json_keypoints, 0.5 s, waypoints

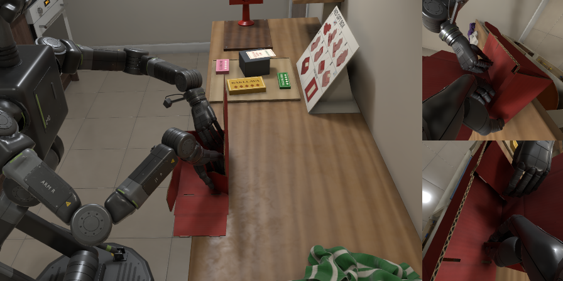R 538 -92 879, 27 -22 -94, 39 91 -10, 0, tips 16 38 124, 20 50 124, 3 47 123, -12 45 119, -25 47 109. L 546 82 907, 49 -7 -87, 4 100 -6, 45, tips 15 -14 125, 22 -78 125, 4 -70 125, -12 -71 122, -28 -72 109. Base. Camera 581 -1081 1746, -3 81 -58, 100 0 -5
{"right": {"points": [505.5, -65.5, 991.4, 533.6, -100.7, 879.7, 541.5, -82.5, 877.7], "thumb": [16.0, 37.5, 123.7], "index": [19.9, 50.0, 124.3], "middle": [2.5, 47.0, 122.9], "ring": [-11.8, 44.8, 119.1], "little": [-25.1, 47.1, 108.8]}, "left": {"points": [487.7, 90.1, 1011.4, 547.2, 114.5, 905.0, 544.9, 49.2, 908.8], "thumb": [14.6, -13.9, 124.6], "index": [21.5, -78.1, 125.2], "middle": [4.3, -70.5, 125.3], "ring": [-12.4, -70.5, 121.5], "little": [-27.8, -72.4, 109.2]}, "base": [0.0, 0.0, 0.000]}

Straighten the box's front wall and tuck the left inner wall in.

{"right": {"points": [503.5, -65.9, 971.1, 527.6, -102.6, 859.0, 535.4, -84.4, 856.5], "thumb": [20.1, 74.9, 102.2], "index": [18.9, 30.2, 114.2], "middle": [4.5, 40.8, 119.3], "ring": [-11.0, 44.7, 119.0], "little": [-26.7, 48.0, 109.1]}, "left": {"points": [481.2, 98.3, 995.5, 546.9, 113.1, 893.5, 545.2, 66.6, 896.3], "thumb": [16.2, -27.8, 123.0], "index": [20.5, -69.7, 124.3], "middle": [4.3, -66.0, 124.4], "ring": [-12.4, -68.0, 121.5], "little": [-27.5, -69.9, 109.2]}, "base": [-0.2, 0.1, 0.000]}
